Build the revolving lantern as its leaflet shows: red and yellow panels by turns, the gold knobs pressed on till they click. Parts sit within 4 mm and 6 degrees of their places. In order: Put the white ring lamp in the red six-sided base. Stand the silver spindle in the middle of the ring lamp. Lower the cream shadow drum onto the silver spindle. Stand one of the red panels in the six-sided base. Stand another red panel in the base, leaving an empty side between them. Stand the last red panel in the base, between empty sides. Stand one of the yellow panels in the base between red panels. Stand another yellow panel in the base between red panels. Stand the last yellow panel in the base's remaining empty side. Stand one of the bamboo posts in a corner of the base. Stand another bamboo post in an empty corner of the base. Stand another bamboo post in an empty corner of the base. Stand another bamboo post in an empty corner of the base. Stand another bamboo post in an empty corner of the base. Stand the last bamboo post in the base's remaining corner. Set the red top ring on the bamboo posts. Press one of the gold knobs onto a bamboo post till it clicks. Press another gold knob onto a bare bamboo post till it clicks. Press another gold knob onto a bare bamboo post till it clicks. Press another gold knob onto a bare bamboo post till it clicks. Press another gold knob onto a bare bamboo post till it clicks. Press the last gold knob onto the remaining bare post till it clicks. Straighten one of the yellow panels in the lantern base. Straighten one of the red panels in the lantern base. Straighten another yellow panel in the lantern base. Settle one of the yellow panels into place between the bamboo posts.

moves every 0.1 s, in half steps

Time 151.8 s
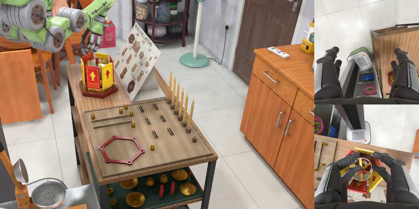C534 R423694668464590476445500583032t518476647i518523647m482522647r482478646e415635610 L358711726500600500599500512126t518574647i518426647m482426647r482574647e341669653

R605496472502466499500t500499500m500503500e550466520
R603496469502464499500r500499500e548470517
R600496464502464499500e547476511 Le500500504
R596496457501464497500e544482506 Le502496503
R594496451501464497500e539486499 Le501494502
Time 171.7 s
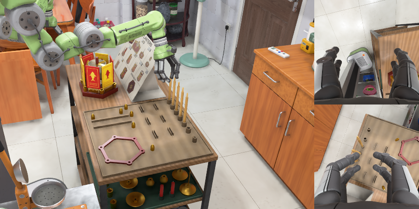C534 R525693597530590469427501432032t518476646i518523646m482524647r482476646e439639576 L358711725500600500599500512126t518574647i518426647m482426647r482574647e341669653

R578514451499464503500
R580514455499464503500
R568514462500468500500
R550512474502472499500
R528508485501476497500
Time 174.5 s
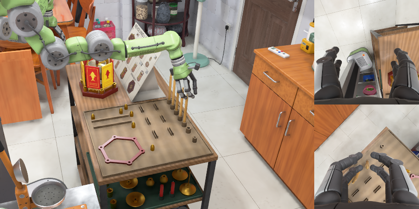C534 R545706586538591482458500409018t518483646i518517646m482516646r482482646e449644569 L358711725500600500599500512126t518574647i518426647m482426647r482574647e341669653

Rt500504500i500496500m500496500r500504500
Rt500504500m500496500r500504500
Rt500504500i500496500m500496500r500504500
Rt500504500i500496500m500496500r500505500
Rt500504500i500496500m500496500r500505500
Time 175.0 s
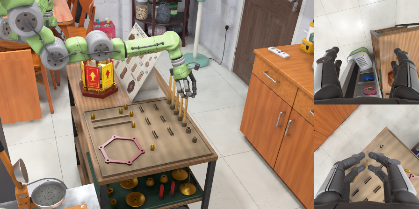C534 R545706586538591482458500409006t518490646i518512646m482510646r482488646e449644569 L358711725500600500599500512126t518574647i518426647m482426647r482574647e341669653

Rt500504500i500496500m500496500r500505500
Rt500504500i500496500m500501500r500499500
Rt500503500i500496500
R499498498i500496500r500499499
R499482498t500503499i500496498m500493498r500507498
R497464499500498500500t500503498i500495498r500508498
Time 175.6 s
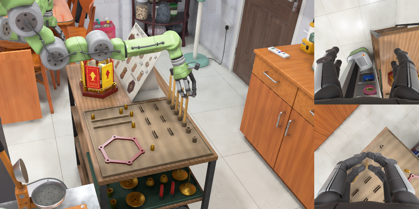C534 R545705586538591482458500409000t518494647i518507647m482510646r482490646e449643569 L358711725500600500599500512126t518574647i518426647m482426647r482574647e341669653

R488454503500496500500m500493498r500507498
R478452509501494502500t500503499
R463442523500488500500t500503499
R451432538499482498500i500496498
R447426552500482500500r500504499
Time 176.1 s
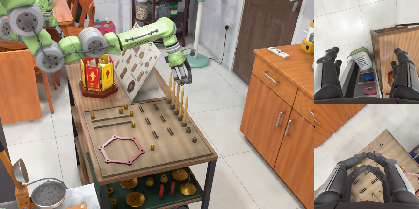C534 R538691592540590486467500406000t518494647i518507647m482506646r482493646e442640569 L358711725500600500599500512126t518574647i518426647m482426647r482574647e341669653

R450424560500482500500
R456424565500482500500t500504498
R458428569499482503500
R456432572499480503500
R453438576498478504500i500495498
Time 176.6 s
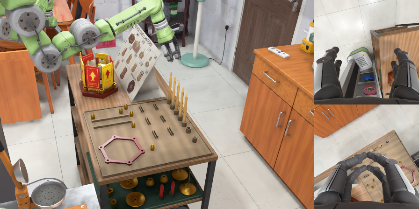C534 R526671610542590493484500401000t518495646i518507646m482506646r482493646e435633574 L358711725500600500599500512126t518574647i518426647m482426647r482574647e341669653

R449446581499478506500
R446454583499478506500
R442462585499478503500t500503498i500496498
R441466584500480500500
R442472585502480499500
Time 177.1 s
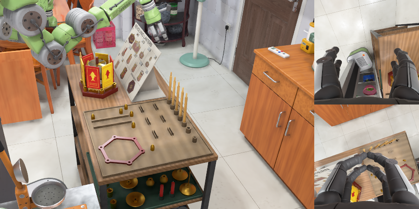C534 R513660631541591499503498400000t518495646i518507646m482506646r482493646e431626583 L358711725500600500599500512126t518574647i518426647m482426647r482574647e341669653

R441480586502478499500t500502499
R438484586502476499500
R436490582503474501500
R431498578503474501500
R427506576502474499500
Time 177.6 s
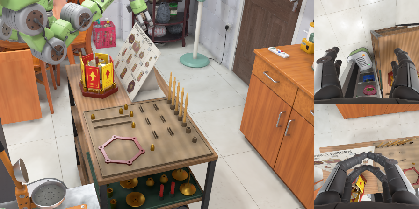C534 R496656655540591509524499403000t518494646i518507646m482506646r482493646e425624592 L358711725500600500599500512126t518574647i518426647m482426647r482574647e341669653

R422512572503474498500
R420518569504474500500
R419524562504476500500
R416530557503478501500
R415536553502482499500
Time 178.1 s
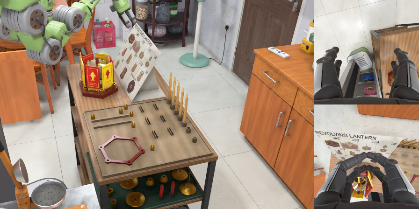C534 R472662676538590521548500412000t518494646i518507646m482506646r482493646e416629597 L358711725500600500599500512126t518574647i518426647m482426647r482574647e341669653

R417540552502484499500
R421546554503482501500
R424548557503482501500
R424554552503482501500
R424554548504482500500
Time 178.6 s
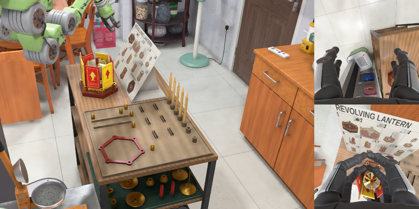C534 R450675691534590527561501421000t518494646i518507646m482506646r482493646e407636602 L358711726500600500599500512126t518574647i518426647m482426647r482574647e341669653

R418558535504482500500
R418560520504482500500
R421558502502482499500
R430548487500482500500i500497499
R451534481497484502500
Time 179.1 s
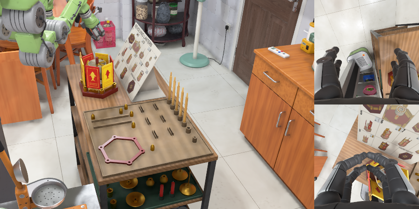C534 R429690696530589533573501432000t518494646i518507646m482506646r482493646e399645599 L358711725500600499599500512126t518574647i518426647m482426647r482574647e341669653

R471522483495488503500
R486514490497492502500
R495510496
R499506498
hold
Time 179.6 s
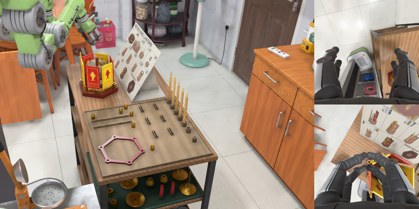C534 R425695694526591533578500437000t518494646i518507646m482506646r482493646e398647597 L358711726500600499599500512126t518574647i518426647m482426647r482574647e341669653

R500500496
hold
hold
hold
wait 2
Rr500503498
